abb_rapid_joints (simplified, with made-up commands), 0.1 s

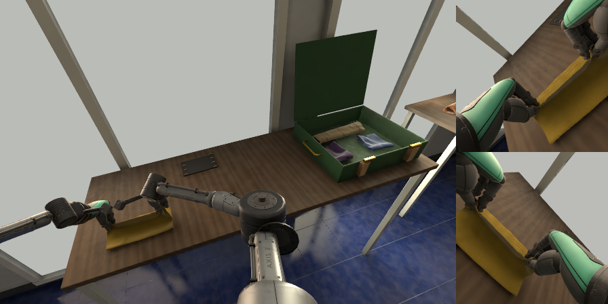R joints 74 27 -85 76 51 -57 46, 599 -59 55, -7 -1 -100, 97 22 -7, 0, tips 15 41 124, 23 50 126, 3 46 125, -13 47 122, -28 88 110. L joints 96 30 -119 80 68 -41 57, 599 115 52, -7 1 -100, -98 17 7, 0, tips 16 -41 125, 24 -49 125, 8 -49 127, -12 -47 122, -28 -88 110. Torso joints 324. Base. Camera 54 -214 700, 75 -18 -63, -29 -95 -8
T_ROB_R: MoveAbsJ [73.6,26.6,-84.9,76.5,50.9,-57.0,45.6], v10, fine, tool0;
T_ROB_R: g_MoveTo 0.0;
T_ROB_R: Set_thumb [14.9,40.9,124.1];
T_ROB_R: Set_index [22.7,50.4,125.7];
T_ROB_R: Set_middle [2.6,45.7,125.0];
T_ROB_R: Set_ring [-12.6,47.1,121.8];
T_ROB_R: Set_little [-28.0,88.3,109.6];
T_ROB_L: MoveAbsJ [95.8,30.0,-118.7,79.9,67.7,-40.5,56.6], v10, fine, tool0;
T_ROB_L: g_MoveTo 0.0;
T_ROB_L: Set_thumb [15.6,-41.3,124.5];
T_ROB_L: Set_index [23.6,-48.7,125.2];
T_ROB_L: Set_middle [7.6,-49.2,127.1];
T_ROB_L: Set_ring [-12.0,-47.1,121.8];
T_ROB_L: Set_little [-27.7,-88.0,109.6];
Set_torso [324.2];
Set_base [0.0,0.0,0.0];

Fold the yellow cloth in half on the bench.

T_ROB_R: MoveAbsJ [73.5,26.0,-84.8,74.7,52.1,-56.8,44.1], v80, fine, tool0;
T_ROB_R: g_MoveTo 0.4;
T_ROB_R: Set_thumb [18.9,68.3,110.4];
T_ROB_R: Set_index [18.5,31.4,117.4];
T_ROB_R: Set_middle [4.6,38.3,120.7];
T_ROB_R: Set_ring [-12.6,47.3,121.9];
T_ROB_R: Set_little [-27.8,89.1,109.6];
T_ROB_L: MoveAbsJ [95.2,29.3,-118.5,78.1,69.5,-40.6,54.6], v80, fine, tool0;
T_ROB_L: Set_thumb [18.8,-69.2,110.7];
T_ROB_L: Set_index [18.5,-32.4,117.7];
T_ROB_L: Set_middle [5.2,-38.6,121.3];
T_ROB_L: Set_ring [-12.1,-47.2,121.9];
T_ROB_L: Set_little [-27.7,-89.0,109.6];
Set_base [-0.1,0.0,0.0];
